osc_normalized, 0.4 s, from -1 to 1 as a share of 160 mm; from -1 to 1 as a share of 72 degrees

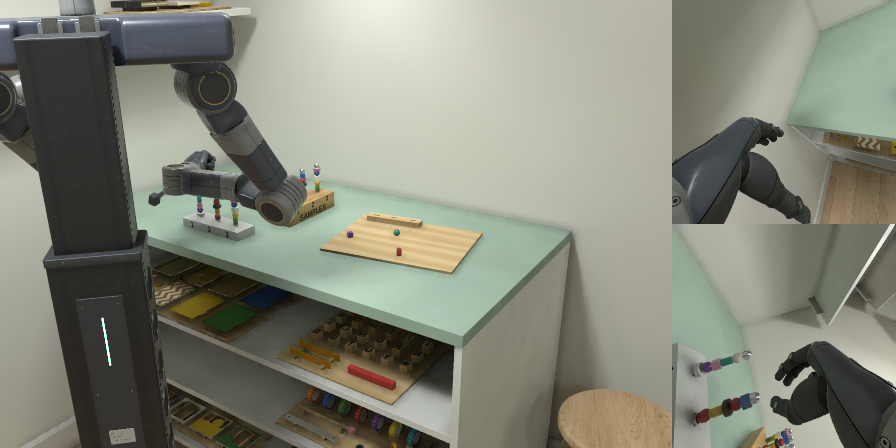R 515 -192 158, 58 -56 -59, 79 24 56, 21, tips 15 29 125, 24 64 126, 6 65 126, -10 40 66, -22 39 60. L 495 182 246, 0 0 -100, -100 0 0, 96, tips 15 12 123, 21 -106 124, 4 -106 125, -13 -107 122, -28 -104 102. Base. Camera -1255 -245 683, 92 -15 -36, -17 -98 -2

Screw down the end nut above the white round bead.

[-0.018, 0.019, 0.013, -0.074, -0.104, -0.040, 0.57, 0.000, 0.000, 0.000, 0.000, 0.000, 0.000, 0.000, 0.000, 0.000, 0.000, 0.000, 0.000, 0.000, 0.000, 0.000, 0.001, 0.002, -0.001, 0.000, 0.000, 0.000, -1.00, 0.000, 0.000, 0.000, 0.000, 0.000, 0.000, 0.000, 0.000, 0.000, 0.000, 0.000, 0.000, 0.000, 0.000, 0.000, 0.000, 0.000, 0.000]
